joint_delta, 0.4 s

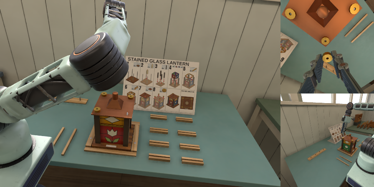R joints 103 60 107 108 -46 86 -45, 371 -213 277, 12 19 -97, -83 56 1, 25. Torso joints 357. Base. Camera -375 -400 657, 86 2 -51, 7 -99 8

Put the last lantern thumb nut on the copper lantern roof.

R583563540454491617301476 T501
